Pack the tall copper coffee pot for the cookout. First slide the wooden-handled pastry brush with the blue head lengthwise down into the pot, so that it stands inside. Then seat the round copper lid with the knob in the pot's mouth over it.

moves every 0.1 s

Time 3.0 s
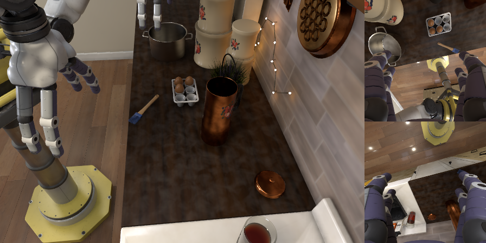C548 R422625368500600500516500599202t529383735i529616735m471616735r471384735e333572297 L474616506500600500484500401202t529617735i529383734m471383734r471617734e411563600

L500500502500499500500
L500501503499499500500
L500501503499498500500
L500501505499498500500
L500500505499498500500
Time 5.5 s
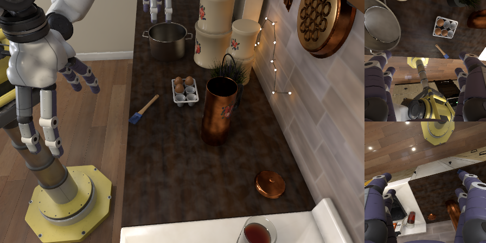C548 R422625368500600500517500599202t529383735i529616735m471616735r471384735e333572297 L471627524495596473526475407202t529617735i529383734m471383734r471617734e402592626

L498509503496495503500e502520508
L498510502497495503500e504522508
L498510501497495504500e504521507
L498510499496495504500e505521506
L498510497496496504500e506521505
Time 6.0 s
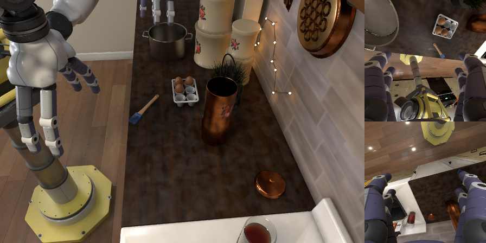C548 R422625368500600500516500599202t529383735i529616735m471616735r471384735e333572296 L470632524492593464537470412202t529617735i529383734m471383734r471617734e404605630

L498510496497497504500e507521504
L497510495497497504500e508522503
L497509494497496504500e509522502
L498508492497497505500e511521501
L497508490497497505500e512521500
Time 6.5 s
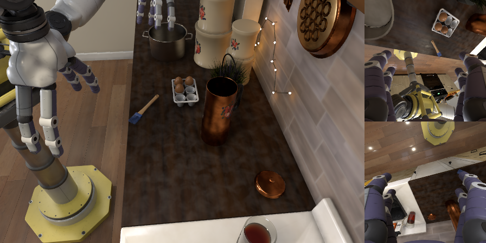C548 R422625368500600500516500599202t529383735i529616735m471616735r471384735e333572297 L468637520487589457546467418202t529617735i529383734m471383734r471617734e407617632

L497509489497497504500e512521499
L497508488497498504500e513521498
L496506487497499505500e516521496
L496506486498498505500e516518495
L496506485498498504500e516517494
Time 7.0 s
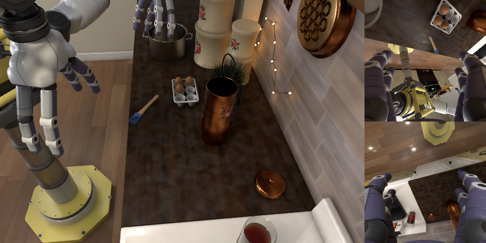C548 R422625368500600500516500599202t529383735i529616735m471616735r471384735e333572297 L466641513482586452553467422202t529617735i529383734m471383734r471617734e414627631

L495505484498499504500e517517493
L495504484499500504500e517516493
L495503482499499504500e518513491
L495502482499499504500e517511491
L494502482499500504500e517510491
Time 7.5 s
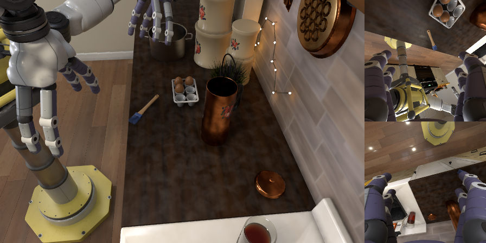C548 R422625368500600500516500599202t529383735i529616735m471616735r471384735e333572297 L462643503477583450557470424202t529617735i529383734m471383734r471617734e423635627

L494501482499500504500e516508491
L493500482500500503500e516507490
L492500481500500503500
L492500481500500503500
L493499482501500503500
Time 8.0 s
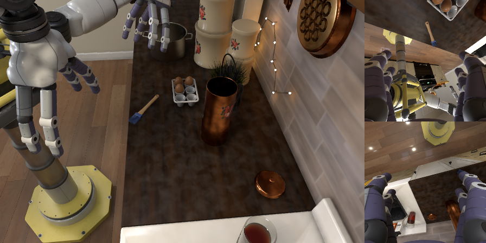C548 R422625368500600500516500599202t529383735i529616735m471616735r471384735e333572297 L458643493473582451559474424202t529617735i529383734m471383734r471617734e432639620

L492498483501500502500e514501488
Re500498500 L491498483501500502500e512496491
L491497483501500502500e511495489
L489497481501500502500e514496488
L489496479502500502500e515494486
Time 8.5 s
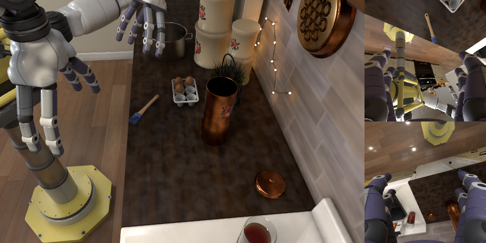C548 R422625368500600500516500599202t529383735i529616735m471616735r471384735e333572297 L453641484470583453560478423202t529617735i529383734m471383734r471617734e440638614

L490497482503500502500e514493487
L491497486502500501500e512494488
L491497487502500501500e510494490
L491497487502499501500e509493490
L491497487502499500500e508492491
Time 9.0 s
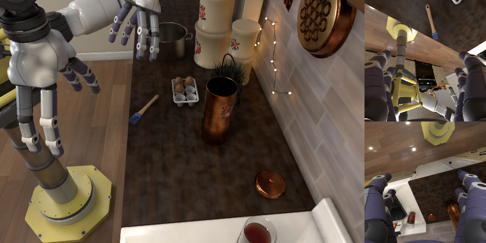C548 R422625368500600500516500599202t529383735i529616735m471616735r471384735e333572297 L448640477469585457562484423202t529617735i529383734m471383734r471617734e447634607

L491497488502500500500e508492491
L491497490502500500500e507490491
L492498490502499500500e506491492
L492497491502499500500e505489492
L492498491503499500500e506491492
